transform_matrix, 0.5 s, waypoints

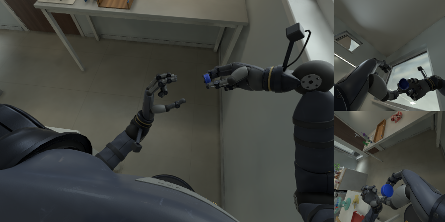R 428 21 1190, -47 82 -33, 83 29 -47, 33, tips 15 22 124, 24 71 125, 6 70 125, -10 43 56, -22 42 51. L 383 102 1160, 55 -78 30, -28 -52 -81, 62, tips 16 -8 124, 24 -85 126, 7 -86 125, -10 -40 66, -22 -39 60. Base. Head 22 62. Camera 110 24 1561, 44 18 -88, 38 -93 0
right matrix: 0.288 0.832 -0.475 0.428 0.498 0.293 0.816 0.021 0.818 -0.471 -0.330 1.190; gripper: 0.033; thumb: 0.015 0.022 0.124; index: 0.024 0.071 0.125; middle: 0.006 0.070 0.125; ring: -0.010 0.043 0.056; little: -0.022 0.042 0.051
left matrix: -0.783 -0.284 0.554 0.383 -0.362 -0.516 -0.776 0.102 0.506 -0.808 0.301 1.160; gripper: 0.062; thumb: 0.016 -0.008 0.124; index: 0.024 -0.085 0.126; middle: 0.007 -0.086 0.125; ring: -0.010 -0.040 0.066; little: -0.022 -0.039 0.060
base: 0.000 0.000 0.000
head: 0.385 1.082

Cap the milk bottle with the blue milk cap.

right matrix: 0.287 0.832 -0.475 0.428 0.498 0.294 0.816 0.022 0.818 -0.471 -0.330 1.223; gripper: 0.019; thumb: 0.018 0.051 0.115; index: 0.022 0.055 0.121; middle: 0.006 0.056 0.120; ring: -0.011 0.042 0.056
left matrix: -0.782 -0.284 0.554 0.383 -0.362 -0.517 -0.776 0.102 0.507 -0.808 0.301 1.193; gripper: 0.063; little: -0.021 -0.039 0.059
